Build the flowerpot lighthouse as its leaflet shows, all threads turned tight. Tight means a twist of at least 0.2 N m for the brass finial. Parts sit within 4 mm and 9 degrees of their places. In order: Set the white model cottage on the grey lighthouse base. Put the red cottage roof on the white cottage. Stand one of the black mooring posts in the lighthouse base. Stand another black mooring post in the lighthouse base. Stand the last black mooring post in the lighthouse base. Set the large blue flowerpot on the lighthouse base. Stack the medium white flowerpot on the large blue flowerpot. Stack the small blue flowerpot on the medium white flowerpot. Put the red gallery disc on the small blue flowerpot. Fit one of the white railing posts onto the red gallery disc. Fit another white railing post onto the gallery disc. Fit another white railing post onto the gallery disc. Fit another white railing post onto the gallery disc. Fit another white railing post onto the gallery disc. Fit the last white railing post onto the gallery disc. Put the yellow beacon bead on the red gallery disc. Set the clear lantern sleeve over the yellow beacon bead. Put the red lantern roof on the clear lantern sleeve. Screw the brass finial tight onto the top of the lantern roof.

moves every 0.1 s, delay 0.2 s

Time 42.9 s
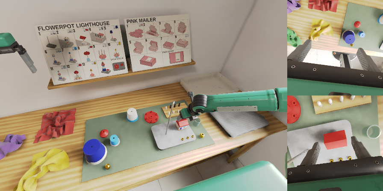C543 R565660372492595530597501525075e639562315 L387563347500600500596500526110e357523259 E485544

R486507552488521499460
R486512549489519500460
R488515541491515501480
R489517535493512501500
R492518527496509501500
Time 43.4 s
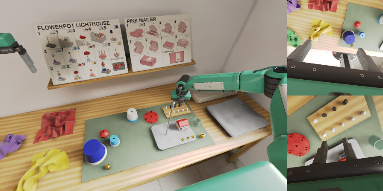C544 R558661399501600510600500491035e617563334 L387564346500600500596500526110e358523258 E485544

R494518520497507501500
R498518511
R499517505500502500500
R500511501
R500506499
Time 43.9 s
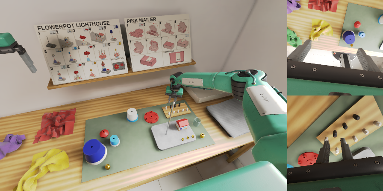C544 R554671412499600500597501475026e600573342 L387563346500600500596500526110e358522258 E485544

hold
hold
hold
R502508499
R502518499
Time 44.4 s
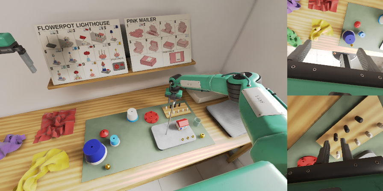C544 R554675413500600500597501475026e598576342 L387563346500600500596500526110e358523258 E485544

R501523498
R500519499
R500512499
R500504499
hold
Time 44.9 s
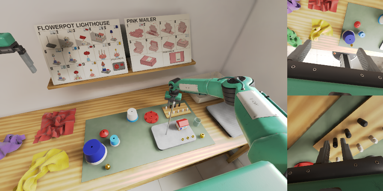C544 R554684413500600500597500475026e594582342 L387563346500600500596500526110e358522258 E485544

R501499498
R500499498500500500474
R500499499
hold
hold
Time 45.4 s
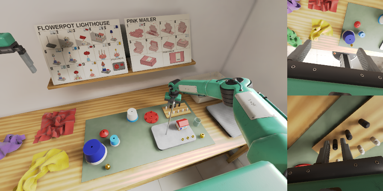C544 R554685413500600500597500475017e594582342 L387563346500600500596500526110e358523258 E485544

hold
hold
R500488499e500491501
R501476498
R502470494
R505470487
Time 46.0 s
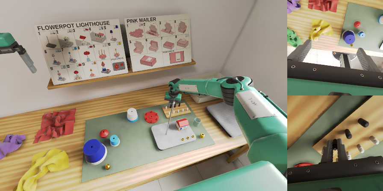C544 R554682413500600501597500475011e595581342 L387564346500600500596500526110e358523258 E485544

R510464476
R515458464
R519459454
R522464448
R524474444
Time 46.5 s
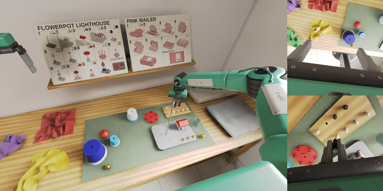C544 R559663401500600501597501475011e610567338 L387564346500600500596500526110e358523258 E485544

R524484441e542488466
R524497440e538493465
R524509442
R523520447
R519527454
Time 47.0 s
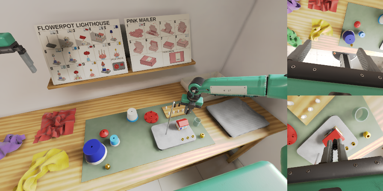C544 R571655372500600501597501475011e634558321 L387563346500600500596500526110e358523258 E485544

R515531464
R511532472
R507529482
R504524489e495506506
R502515496
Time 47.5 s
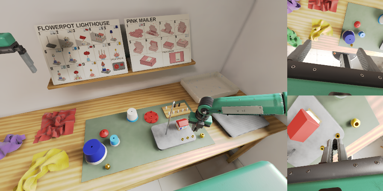C544 R580671352500600501597500475011e644564309 L387563347500600500596500526110e358523259 E485544

R500506498
R500501499
hold
hold
hold
hold
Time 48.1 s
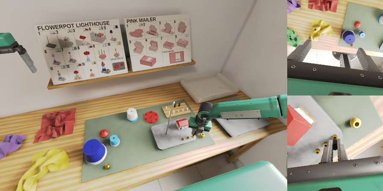C544 R580676352500600501597501475011e643564311 L387563347500600500596500526110e358523259 E485544

R500501499
R500503499
R500504499
R499505499
R499505499
R500505499
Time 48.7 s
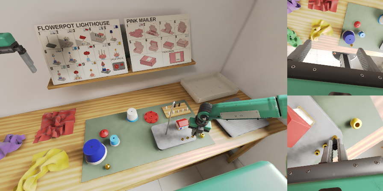C544 R580677352500600501597500475011e642565311 L387563347500600500596500526110e358523259 E485544

R500504499
R500503499
hold
hold
R500499499500500500512
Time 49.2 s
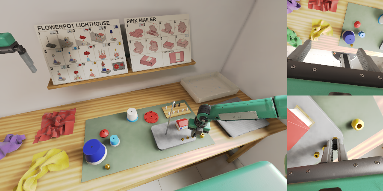C544 R580680352500600501597501475011e641566312 L387563347500600500596500526110e358523259 E485544

hold
hold
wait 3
R500485499
R500471500
R499466502
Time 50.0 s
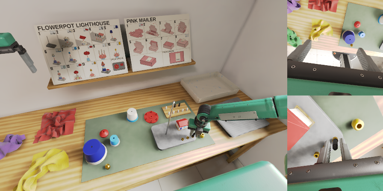C544 R580680352500600500597501475023e641566312 L387563347500600500596500526110e358523259 E485544

R498470508
R494471525e494489510
R491472542499500500503
R486478555
R484488559
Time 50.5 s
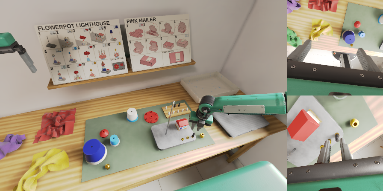C543 R579665357499600501597501475023e644561310 L387563347500600500596500526110e358523259 E485544

R484497560
R484503560501500500500e459506538
R483508559e455510537
R483513555e453516534
R485516548e455519528
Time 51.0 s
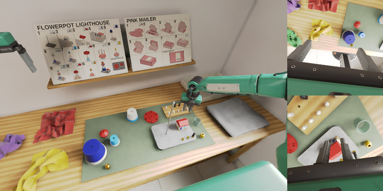C544 R571660387499600499597501475026e628561326 L387563346500600500596500526110e358522258 E485544

R488516540e458519523
R492515531
R494515523
R497516514
R498516506
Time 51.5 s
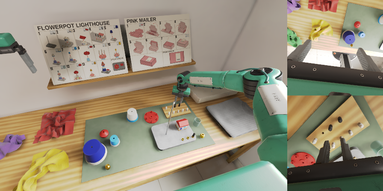C544 R564668411499600499597501475026e607570339 L387564346500600500596500526110e358523258 E485544

R500511501
R501505499
R501501499
hold
hold
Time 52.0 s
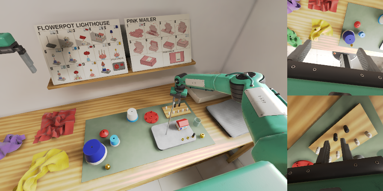C544 R563675415499600500597501475026e600575341 L387563346500600500596500526110e358523258 E485544

hold
R500509498
R501518498
R500522498
R500518499
R500512498
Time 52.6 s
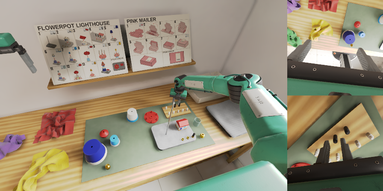C544 R563679415499600500597501475026e599578342 L387563346500600500596500526110e358523258 E485544

R500504499
R500500499
R500499499
R501499499500500500474
hold
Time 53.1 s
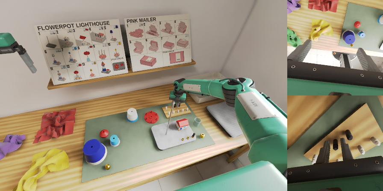C544 R563685415499600500597501475026e596582342 L387563346500600500596500526110e358522258 E485544

hold
hold
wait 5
R501499498
hold
hold
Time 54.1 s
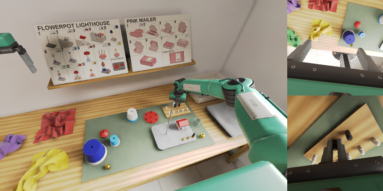C544 R563685415499600500597501475011e596582341 L387563346500600500596500526110e358523258 E485544

R500487498
R500475497
R500464492
R500461483
R501458470
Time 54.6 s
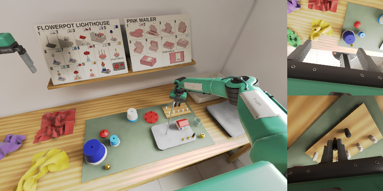C544 R563680415499600500597501475011e599578341 L387564346500600500596500526110e358522258 E485544

R502457457
R504462447e541469478
R505470441
R507480437
R508489436
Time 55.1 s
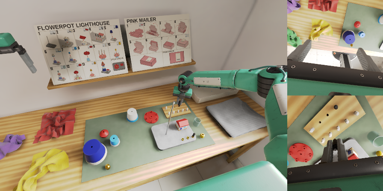C544 R564659398499600501597501475011e618562334 L387563346500600500596500526110e358523258 E485544

R509500437
R510510440
R510518446e518505480
R508523455e512505486
R507528464499500500500
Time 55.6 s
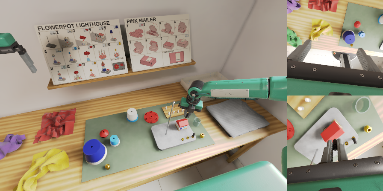C544 R569657364499600501597501475011e639559316 L387563346500600500596500526110e358523259 E485544

R506532473
R503531483
R502528491
R501518496
R500508498
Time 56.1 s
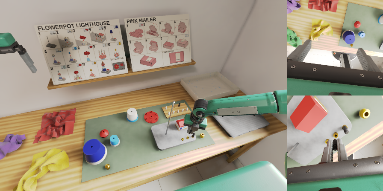C544 R572671350499600500597500475011e640563314 L387563347500600500596500526110e358523259 E485544

hold
hold
hold
R500499500
hold
